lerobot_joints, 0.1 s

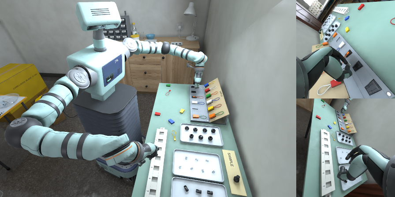R joints 53 90 -44 96 139 -69 -30, 503 -360 161, 1 0 -100, 50 87 1, 15, tips 14 20 91, 14 59 91, 5 36 62. L joints 56 66 -45 77 126 -83 -36, 552 330 59, -2 14 -99, -26 95 14, 0, tips 14 -28 91, 16 -46 92, 5 -37 59. Torso joints 203. Base. Camera 659 -618 688, -37 69 -62, 90 42 -6
{"right_j1.pos": 52.8, "right_j2.pos": 90.0, "right_j3.pos": -43.9, "right_j4.pos": 95.7, "right_j5.pos": 139.4, "right_j6.pos": -68.7, "right_j7.pos": -30.0, "right_grip.pos": 18, "right_thumb_x.pos": 13.9, "right_thumb_y.pos": 20.0, "right_thumb_z.pos": 90.9, "right_index_x.pos": 14.4, "right_index_y.pos": 58.5, "right_index_z.pos": 91.3, "right_middle_x.pos": 5.0, "right_middle_y.pos": 36.5, "right_middle_z.pos": 62.1, "left_j1.pos": 56.1, "left_j2.pos": 65.7, "left_j3.pos": -44.7, "left_j4.pos": 77.1, "left_j5.pos": 125.7, "left_j6.pos": -83.4, "left_j7.pos": -36.4, "left_grip.pos": 0, "left_thumb_x.pos": 14.3, "left_thumb_y.pos": -28.2, "left_thumb_z.pos": 90.8, "left_index_x.pos": 15.5, "left_index_y.pos": -45.6, "left_index_z.pos": 92.3, "left_middle_x.pos": 5.3, "left_middle_y.pos": -36.6, "left_middle_z.pos": 59.1, "t1.pos": 203.1, "forward.pos": 0.0, "left.pos": 0.0, "turn_left.pos": 0.0}

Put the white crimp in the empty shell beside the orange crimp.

{"right_j1.pos": 52.8, "right_j2.pos": 90.0, "right_j3.pos": -43.9, "right_j4.pos": 95.7, "right_j5.pos": 139.5, "right_j6.pos": -68.7, "right_j7.pos": -30.0, "right_grip.pos": 19, "right_thumb_x.pos": 13.9, "right_thumb_y.pos": 19.4, "right_thumb_z.pos": 90.9, "right_index_x.pos": 14.3, "right_index_y.pos": 58.6, "right_index_z.pos": 91.3, "right_middle_x.pos": 5.0, "right_middle_y.pos": 36.5, "right_middle_z.pos": 62.2, "left_j1.pos": 52.7, "left_j2.pos": 66.6, "left_j3.pos": -43.6, "left_j4.pos": 81.3, "left_j5.pos": 118.3, "left_j6.pos": -76.0, "left_j7.pos": -37.1, "left_grip.pos": 0, "left_thumb_x.pos": 14.5, "left_thumb_y.pos": -30.0, "left_thumb_z.pos": 90.1, "left_index_x.pos": 15.6, "left_index_y.pos": -43.8, "left_index_z.pos": 91.5, "left_middle_x.pos": 5.2, "left_middle_y.pos": -36.6, "left_middle_z.pos": 59.0, "t1.pos": 203.1, "forward.pos": 0.0, "left.pos": 0.1, "turn_left.pos": 0.0}
